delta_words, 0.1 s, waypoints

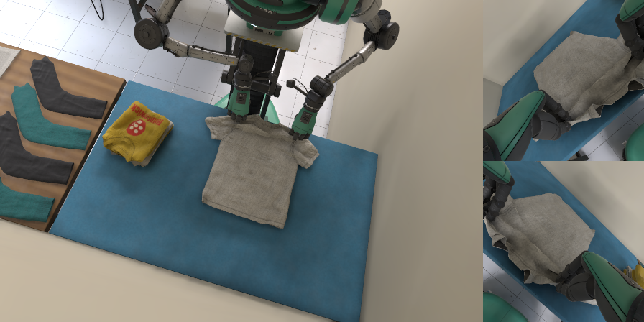R 92 993 559, 2 100 6, -13 6 -99, 0, tips 15 39 125, 22 50 126, 4 48 126, -13 47 122, -28 49 109. L 296 992 499, 3 100 5, 40 -6 91, 0, tips 16 -40 125, 23 -51 126, 4 -50 125, -13 -47 122, -28 -49 109. Base. Camera 1031, 8 93 35, 100 -9 0

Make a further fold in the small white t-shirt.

R down 3 tipaway 0 open 1t502521492i498490496m501494497r500501500l500501500 L right 1 down 3 tipaway 0t501479492i497513495m500504498r500499500l500499500 B500500500
